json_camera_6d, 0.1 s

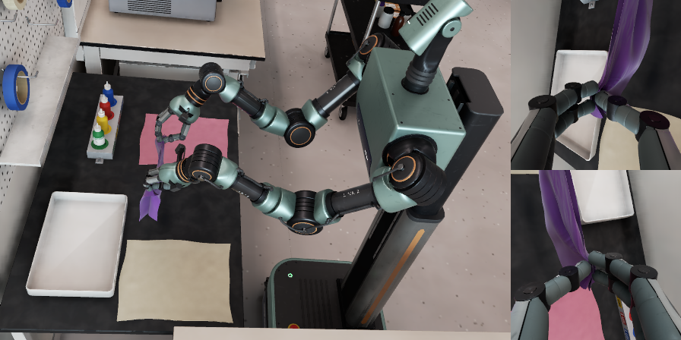R -275 -98 1513, -66 67 33, -75 -55 -37, 0, tips 0 -14 143, 12 0 145, -12 3 145. L -274 41 1390, -67 25 70, 74 33 59, 0, tips 0 8 143, 12 -5 146, -12 -8 144. Base. Camera 1288, 14 -67 -73
{"right": {"position": [-0.275, -0.098, 1.513], "rotation": [0.069, 0.492, -0.868, -0.748, -0.550, -0.372], "gripper": 0.000, "thumb": [0.000, -0.014, 0.143], "index": [0.012, 0.000, 0.145], "middle": [-0.012, 0.003, 0.145]}, "left": {"position": [-0.274, 0.041, 1.390], "rotation": [0.086, -0.912, 0.401, 0.741, 0.328, 0.586], "gripper": 0.000, "thumb": [0.000, 0.008, 0.143], "index": [0.012, -0.005, 0.146], "middle": [-0.012, -0.008, 0.144]}, "base": [0.000, 0.000, 0.000]}

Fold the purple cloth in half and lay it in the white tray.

{"right": {"position": [-0.278, -0.095, 1.512], "rotation": [0.068, 0.495, -0.866, -0.750, -0.548, -0.372], "gripper": 0.000, "thumb": [0.000, -0.010, 0.142], "index": [0.012, -0.004, 0.143], "middle": [-0.012, 0.000, 0.144]}, "left": {"position": [-0.277, 0.044, 1.389], "rotation": [0.087, -0.914, 0.397, 0.742, 0.325, 0.586], "gripper": 0.000, "thumb": [0.000, 0.004, 0.141], "index": [0.012, 0.001, 0.142], "middle": [-0.012, -0.007, 0.143]}, "base": [0.036, 0.034, 0.001]}
